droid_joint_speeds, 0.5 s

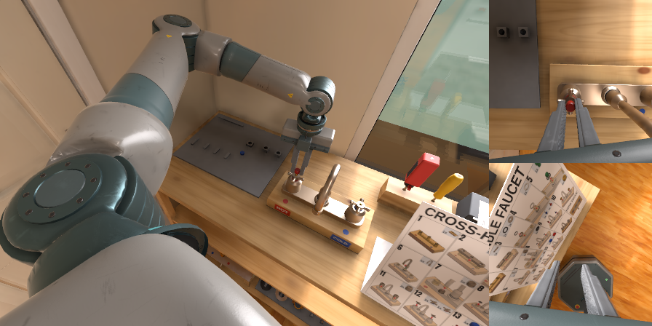R joints 104 58 -95 129 -80 90 -54, 463 -277 307, 0 0 -100, -82 -58 0, 40. L joints 93 52 -106 115 -95 77 -93, 542 282 160, 0 0 -100, 41 -91 0, 17. Torso joints 762. Base. Head 47 48. Camera 109 57 705, 45 49 -75, 73 -68 0

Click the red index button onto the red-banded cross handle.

[0.00, 0.00, 0.00, 0.00, 0.00, 0.00, 0.00, 0.69, 0.00, 0.00, 0.00, -0.01, 0.00, 0.00, 0.00, 0.94, 0.000, 0.000, 0.000, 0.000, 0.00, 0.00]
